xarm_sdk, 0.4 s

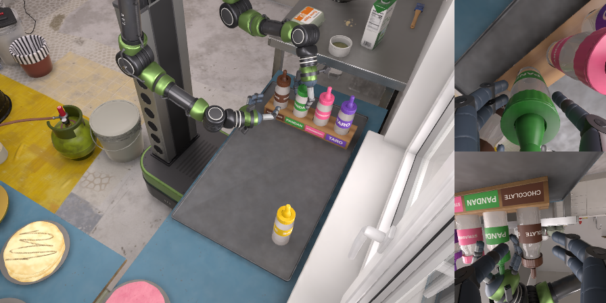R 422 7 115, 10 97 -20, -100 10 -1, 64, tips 0 -41 146, 12 40 147, -12 40 147. L 518 98 128, 1 0 -100, 77 -64 1, 64, tips 0 41 146, 12 -40 147, -12 -40 146. Base. Camera 892 -894 1137, -36 49 -79, 81 59 -1
right.set_servo_cartesian([421.7, 6.8, 114.6, -178.4, 78.2, -94.1])
right.set_gripper_position(430)
right.move_thumb(0.0, -40.9, 145.6)
right.move_index(11.5, 39.8, 147.0)
right.move_middle(-11.5, 40.1, 146.8)
left.set_servo_cartesian([517.8, 97.5, 128.2, 179.3, -0.3, 49.9])
left.set_gripper_position(431)
left.move_thumb(0.0, 41.1, 145.7)
left.move_index(11.5, -40.3, 146.8)
left.move_middle(-11.5, -39.6, 146.4)
base.move(0.0, 0.0, 0.0)

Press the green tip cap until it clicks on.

right.set_servo_cartesian([421.9, 6.9, 114.5, -178.9, 78.1, -94.6])
right.set_gripper_position(429)
right.move_thumb(0.0, -40.4, 144.9)
right.move_index(11.5, 40.7, 147.0)
right.move_middle(-11.5, 40.2, 146.8)
left.set_servo_cartesian([514.3, 98.4, 109.9, 180.1, 0.1, 50.0])
left.set_gripper_position(434)
left.move_thumb(0.0, 41.1, 145.8)
left.move_index(11.5, -40.2, 146.9)
left.move_middle(-11.5, -39.9, 146.4)
base.move(0.0, 0.2, 0.0)
